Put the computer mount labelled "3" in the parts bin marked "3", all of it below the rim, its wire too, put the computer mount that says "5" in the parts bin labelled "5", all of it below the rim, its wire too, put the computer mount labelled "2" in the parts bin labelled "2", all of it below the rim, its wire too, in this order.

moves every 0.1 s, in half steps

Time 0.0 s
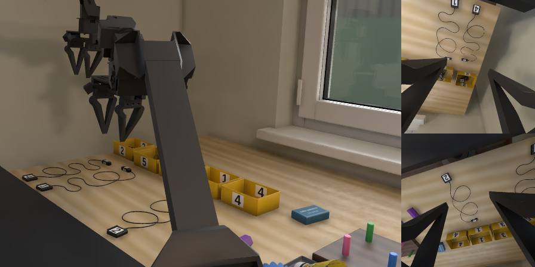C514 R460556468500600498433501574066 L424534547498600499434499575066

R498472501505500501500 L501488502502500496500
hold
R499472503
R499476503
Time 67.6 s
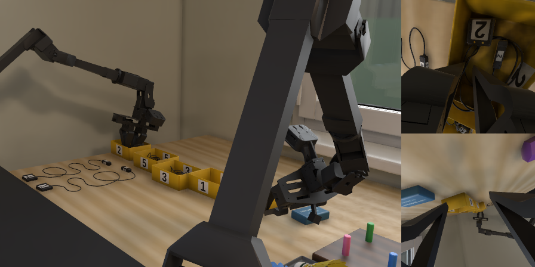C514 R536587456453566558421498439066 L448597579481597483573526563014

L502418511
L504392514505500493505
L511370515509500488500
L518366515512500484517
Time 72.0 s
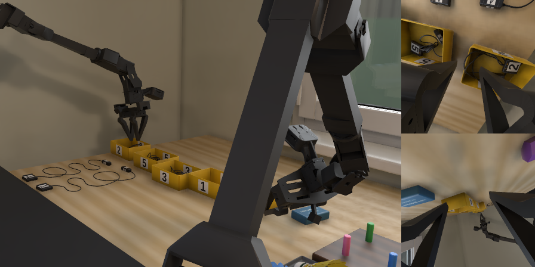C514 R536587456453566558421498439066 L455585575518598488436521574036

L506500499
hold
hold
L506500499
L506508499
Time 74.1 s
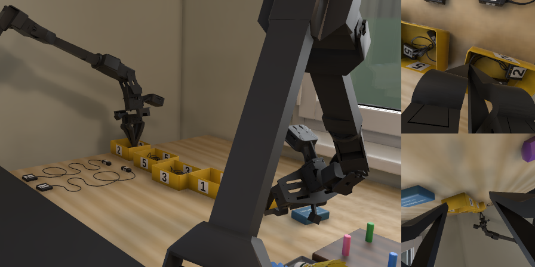C514 R536587456453566558421498439066 L454589575517598486437522575000

L486508536
L493514527
L501518518
L506522506
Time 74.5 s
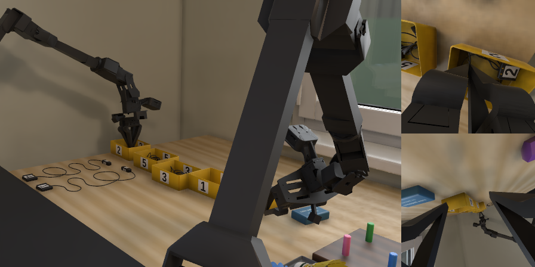C514 R536587456453566558421498439066 L452593579517597485436522574000

L506522499
hold
L506504499
L506496499
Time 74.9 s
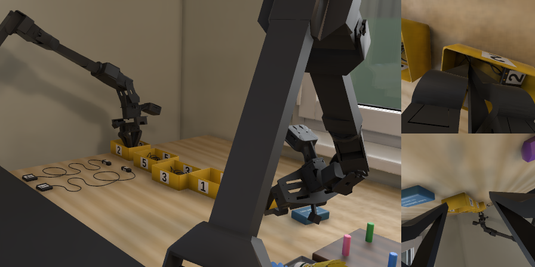C514 R536587456453566558421498439066 L452597579517597485436522573000

hold
L506492499501502497516
L506490499
hold
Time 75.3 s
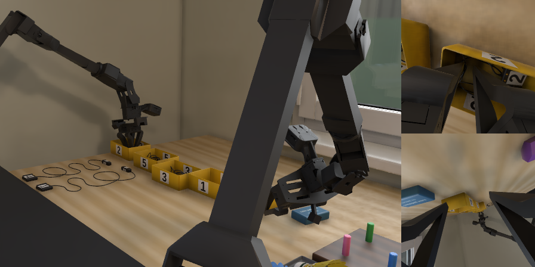C514 R536587456453566558421498439066 L452597579517597485436522574015

L506488499
hold
L506472503
L505454509
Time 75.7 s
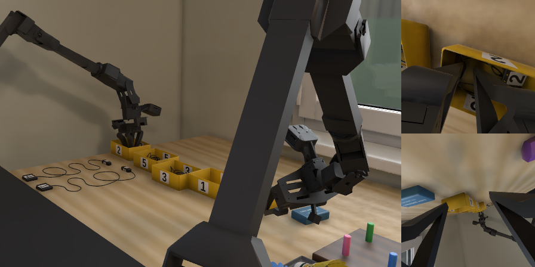C514 R536587456453566558421498439066 L452597579517597485436522574016

L506426510
L510396517504500495510
L517370525510498494500
L522354538517498497528
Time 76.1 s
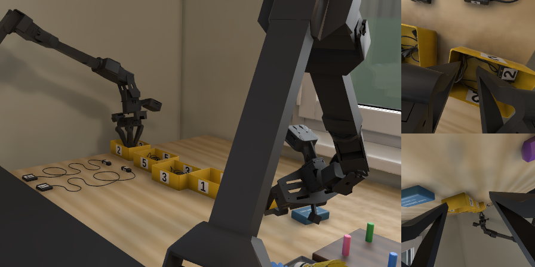C514 R536587456453566558421498439066 L451590578514598483436522574026

L528350553524498505500
L530350564529500511509
L531364561529502511500
L524398549523502512500
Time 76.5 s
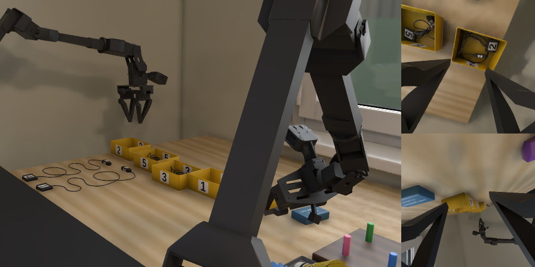C514 R536587456453566558421498439066 L454571587508600495435509575056

L516430532516500507500
L511454519
hold
hold
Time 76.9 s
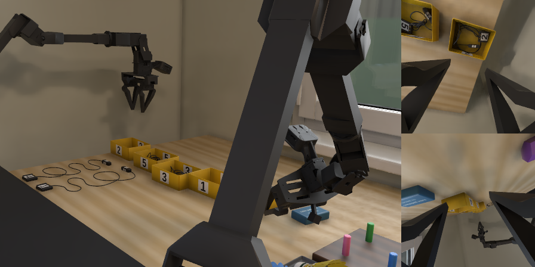C514 R536587456453566558421498439066 L455565591503600500435502576056

hold
hold
hold
hold
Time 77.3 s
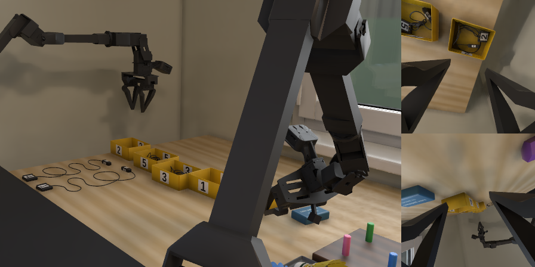C514 R536587456453566558421498439066 L455565591503600500435502576056

hold
hold
hold
hold
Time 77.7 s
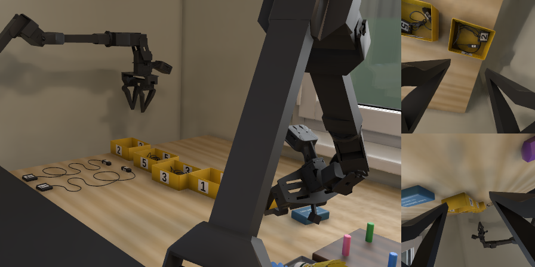C514 R536587456453566558421498439066 L455565591503600500435502576056

done
